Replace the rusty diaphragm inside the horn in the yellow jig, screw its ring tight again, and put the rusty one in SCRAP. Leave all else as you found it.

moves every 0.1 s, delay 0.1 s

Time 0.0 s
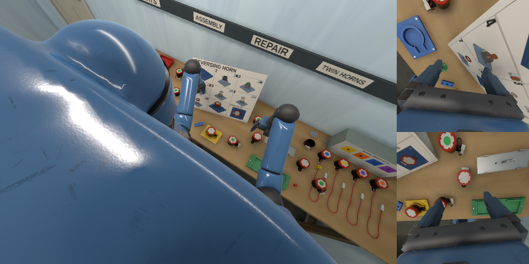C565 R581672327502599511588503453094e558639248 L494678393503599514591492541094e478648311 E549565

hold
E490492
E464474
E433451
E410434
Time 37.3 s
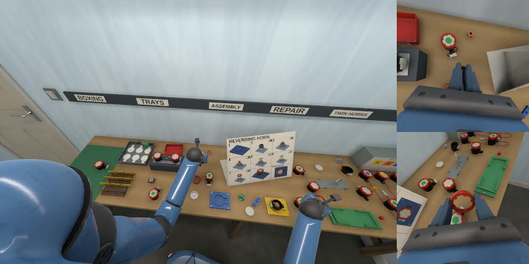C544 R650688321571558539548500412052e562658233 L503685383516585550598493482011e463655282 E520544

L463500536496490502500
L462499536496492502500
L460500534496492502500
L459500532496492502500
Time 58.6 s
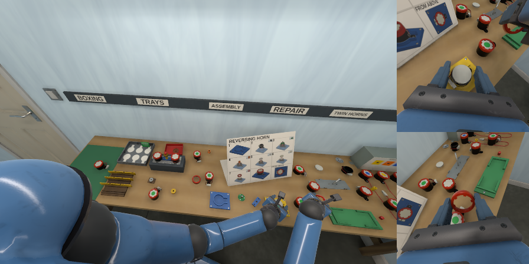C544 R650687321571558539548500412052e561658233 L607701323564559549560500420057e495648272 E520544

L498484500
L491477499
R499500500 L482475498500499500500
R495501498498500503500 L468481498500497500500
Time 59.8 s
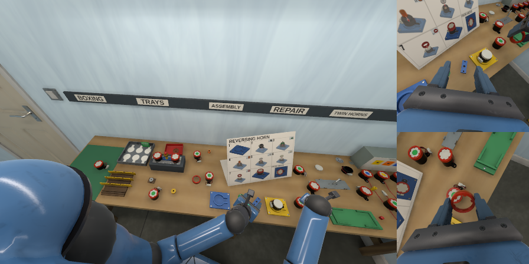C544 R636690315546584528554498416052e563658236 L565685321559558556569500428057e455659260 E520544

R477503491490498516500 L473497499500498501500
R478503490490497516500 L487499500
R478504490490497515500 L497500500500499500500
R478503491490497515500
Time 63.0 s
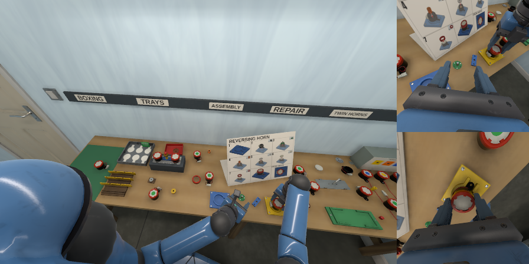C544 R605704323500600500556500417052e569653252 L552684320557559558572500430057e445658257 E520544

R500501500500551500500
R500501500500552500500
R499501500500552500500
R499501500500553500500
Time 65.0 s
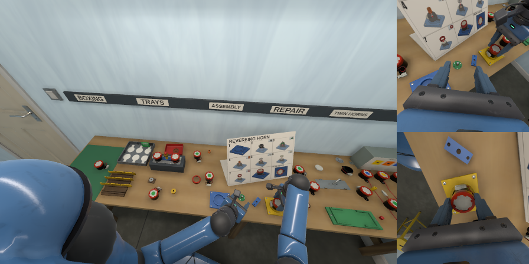C544 R605704323500600500523500597052e569653252 L552684320557559558572500430057e445658257 E520544

R500501500500552500500
R500501499500552500500
R500501499500552500500
R500501499500552500500
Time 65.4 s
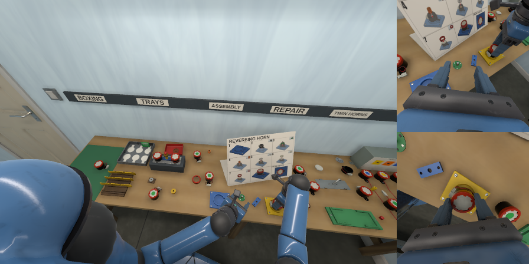C544 R605704323500600500586500551052e569653251 L552684320557559558572500430057e445658257 E520544

R500501499500552500500
R500501499500548500500
R500501499500529500500
R499501499499510500500
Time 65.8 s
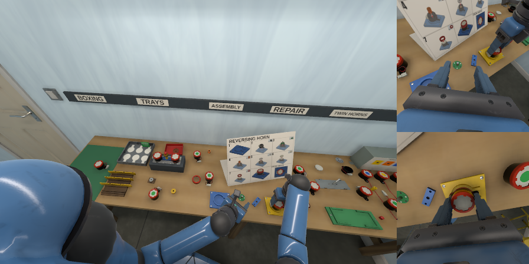C544 R605704323500600501598500481052e569653251 L552684320557559558572500430057e445658257 E520544

hold
hold
R500501499500499500510
hold
hold
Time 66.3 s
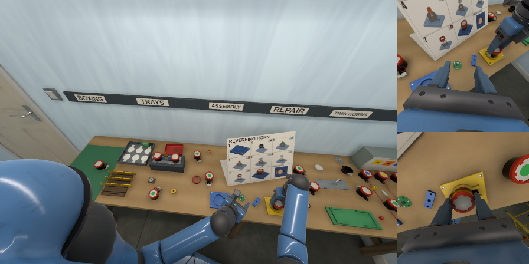C544 R605704323500600500597500477052e569653252 L552684320557559558572500430057e445658257 E520544

hold
hold
hold
R500499500500496500500
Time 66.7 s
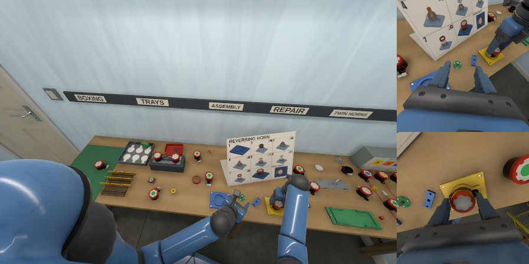C544 R605704322500600500597500478062e569653251 L552684320557559558572500430057e445658257 E520544

R500499500500479500500
R500499500500460500500
R500500500500452500500
R500500500500451500500
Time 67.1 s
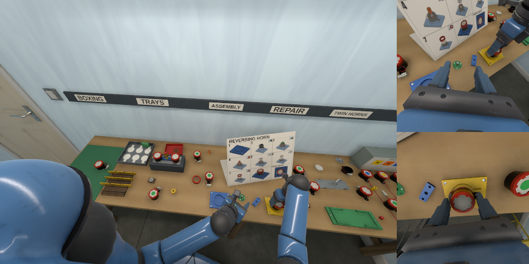C544 R605704322500600500600500510062e569653251 L552684320557559558572500430057e445658257 E520544

R500500500500450500500
R500500500500450500500
R500500500500450500500
R499499499500450500500
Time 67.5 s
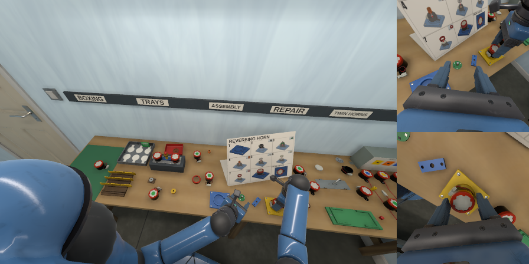C544 R605704323500600500565500576062e569653251 L552684320557559558572500430057e445658257 E520544

R499499499500450500500
R500500500500451500500
R500500500500451500500
R500500500500450500500
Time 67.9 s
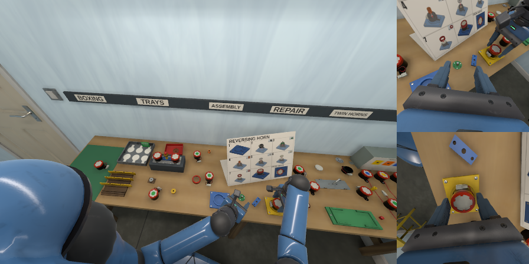C544 R605704322500600500494500600062e569653251 L552684320557559558572500430057e445658257 E520544

R500500500499450500500
R500500500499450500500
R500499500500451500500
R500499500500451500500
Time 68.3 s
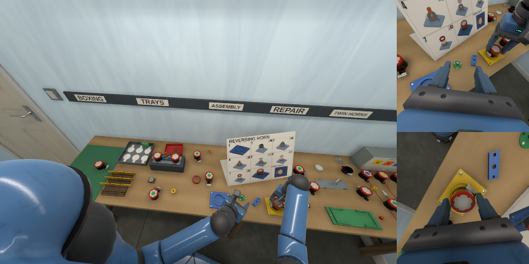C544 R605704322500600500426500567062e569653252 L552684320557559558572500430057e445658257 E520544

R500500500500450500500
R500500500500450500500
R500500500500450500500
R500500500500450500500
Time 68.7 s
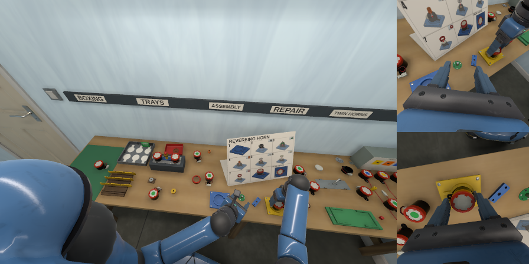C544 R605704323500600500400500497062e569653251 L552684320557559558572500430057e445658257 E520544

R500500500500451500500
R500499500500454500500
R500499500500471500500
hold
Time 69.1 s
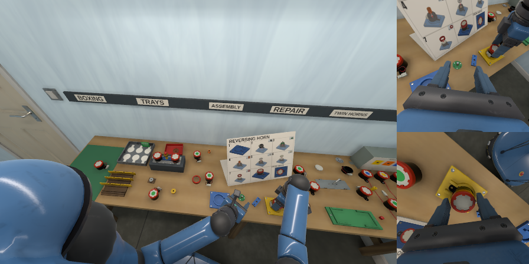C544 R605704323500600500428500430062e569653251 L552684320557559558572500430057e445658257 E520544

hold
R500500499500500500480
hold
hold
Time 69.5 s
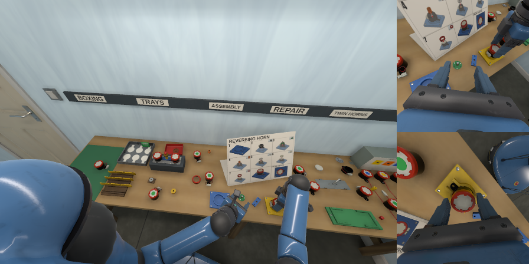C544 R605704322500600500435500424062e569653251 L552684320557559558572500430057e445658257 E520544

hold
hold
hold
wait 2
R500500500500522500500
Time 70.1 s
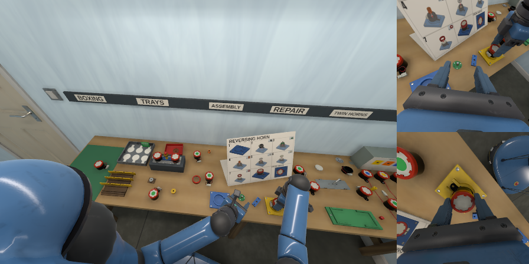C544 R605704322500600500435500424053e569653251 L552684320557559558572500430057e445658257 E520544

R500500500500543500500
R500500500500549500500
R500500500500549500500
R500500500500550500500
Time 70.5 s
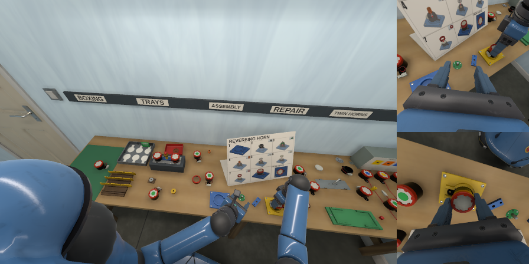C544 R605704322500600500403500475053e569653251 L552684320557559558572500430057e445658257 E520544

R500500500500550500500
R500500500500549500500
R500500500500549500500
R500500500500550500500
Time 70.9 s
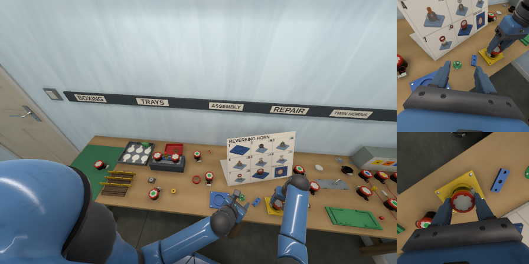C544 R605704322500600500413500549053e569653251 L552684320557559558572500430057e445658257 E520544

R500500500500550500500
R500500500500550500500
R500500500500550500500
R500500500500549500500
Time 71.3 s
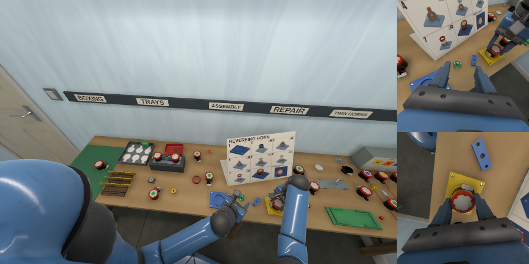C544 R605704323500600500472500596053e569653252 L552684320557559558572500430057e445658257 E520544

R500500500500549500500
R500500500500550500500
R500500500500549500500
R500500499500542499500
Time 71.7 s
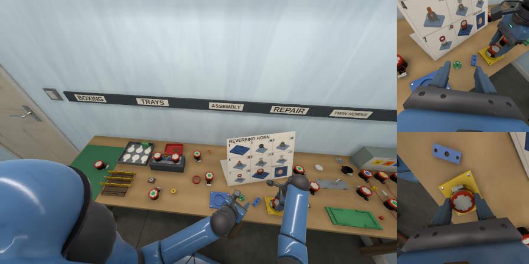C544 R605705323500600500546500589053e569653252 L552684320557559558572500430057e445658257 E520544

R500500499500534499500
R500500500500527500500
R500500500500522500500
R500500499500518500500
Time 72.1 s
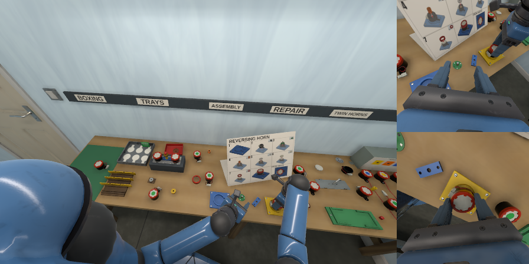C544 R605705323500600500583500556053e569653251 L552684320557559558572500430057e445658257 E520544

R500500499500515500500
R500500499500512500500
R499500499500510500500
R499500499500507500500
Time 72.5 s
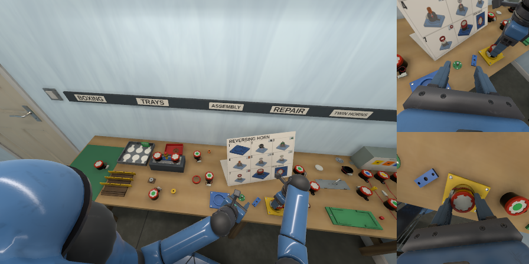C544 R605705322500600500592500538053e569653251 L552684320557559558572500430057e445658256 E520544

R499500499500504500500
R500500499499503500500
R500500499499503500500
R500500499500504500500
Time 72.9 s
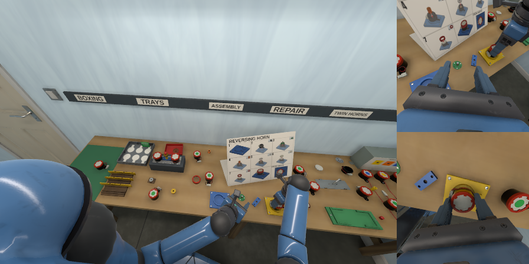C544 R605705323500600500595500532053e569653251 L552684320557559558572500430057e445658257 E520544

R500500499500504500500
R500500499500504500500
R499500499499504500500
R499500499499503500500
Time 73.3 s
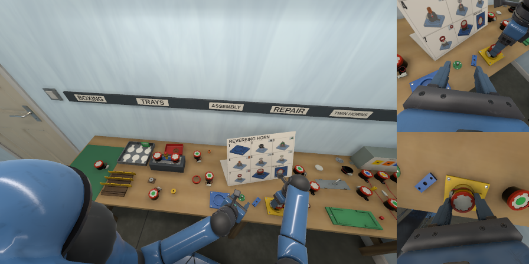C544 R605705322500600501596500527053e569653251 L552684320557559558572500430057e445658256 E520544

R500500499500503500500
R500500499500504500500
R500500499499505500500
R500500500500500500500
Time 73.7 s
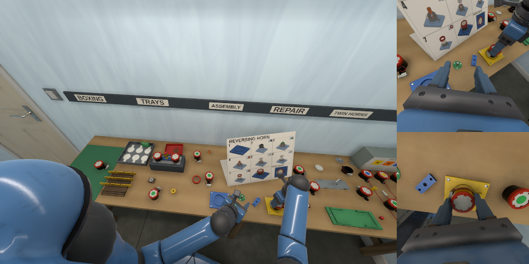C544 R605705323500600501597500525053e569653251 L552684320557559558572500430057e445658256 E520544

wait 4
R500500500500501500517
hold
hold
hold
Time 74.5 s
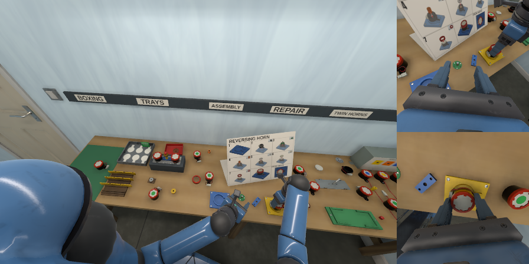C544 R605705323500600501597500526053e569653251 L552684320557559558572500430057e445658257 E520544

hold
hold
hold
hold
R500488499
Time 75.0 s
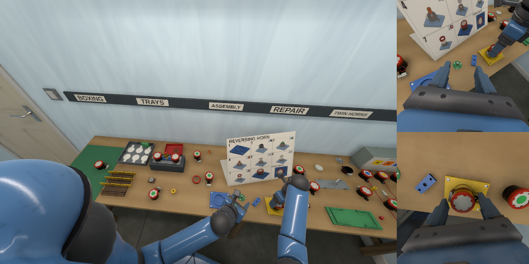C544 R605705323500600501597500525070e569653251 L552684320557559558572500430057e445658257 E520544

R501477499501500500500
R505475497503501500500
R508479495505504500500
R509485495510507499500
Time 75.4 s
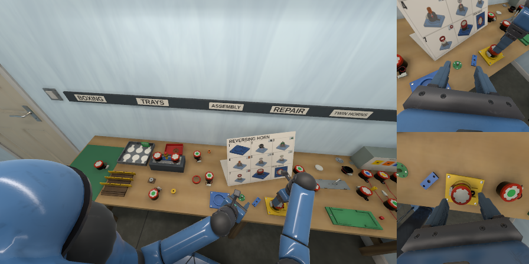C544 R607696322500600504597499524070e569653251 L552684320557559558572500430057e445658256 E520544

R510491496514509498500
R511493495515510499500
R513493494515510499500
R514493494515511499500
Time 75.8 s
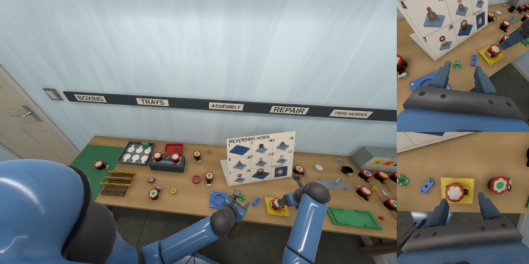C544 R611691320504597524599494509070e567656243 L552684320557559558572500430057e445658257 E520544

R514493494515511499500
R514493493515510498500
R514492492516510498500
R514492493516510499500
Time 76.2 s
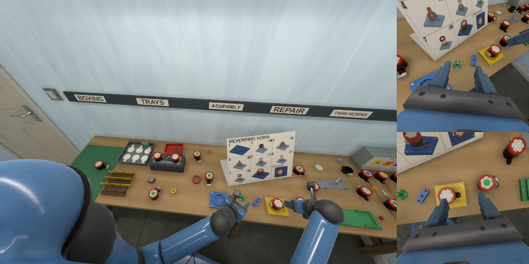C544 R618688316511589545599492491070e562658232 L552684320557559558572500430057e445658256 E520544

R515492493515511499500
R515491492515511498500
R515491492515510498500
R514492493515510498500
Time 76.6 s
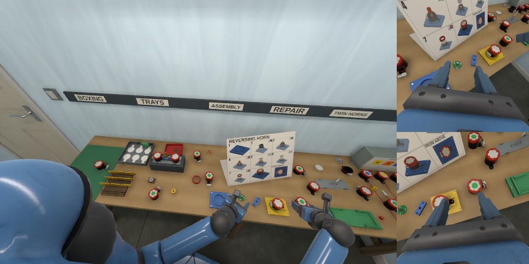C544 R624685313522575562596494473070e556659224 L552684320557559558572500430057e445658257 E520544

R513492493514510499500
R511494493511508499500
R508496495508505499500
R504498498
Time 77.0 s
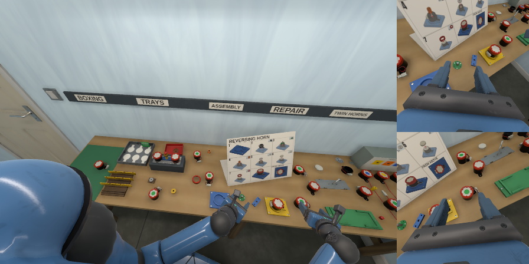C544 R630681310532562572592500460070e550659219 L552684320557559558572500430057e445658257 E520544

R501499500501501500500
hold
hold
hold
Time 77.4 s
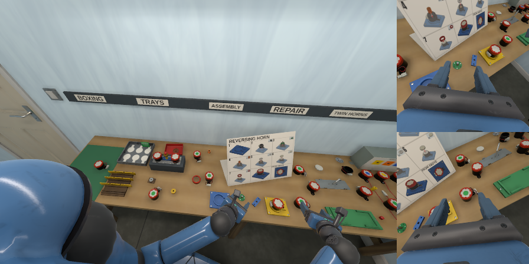C544 R630681310533561573591500459070e549659219 L552684320557559558572500430057e445658257 E520544

hold
hold
hold
hold
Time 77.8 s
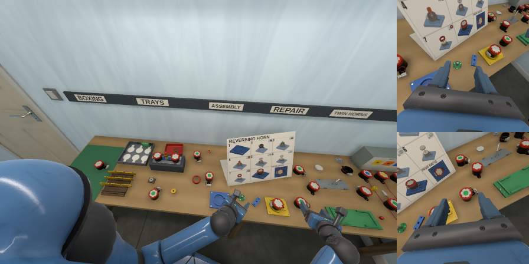C544 R630681310533561573591500459070e549659219 L552684320557559558572500430057e445658257 E520544

hold
hold
hold
hold
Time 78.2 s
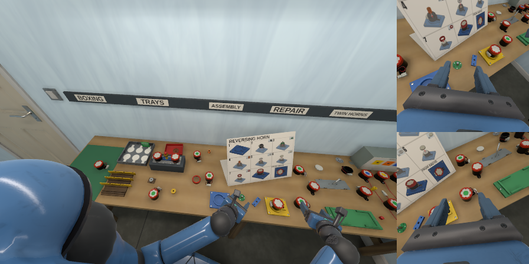C544 R630681310533561573591500459070e549659219 L552684320557559558572500430057e445658257 E520544

done
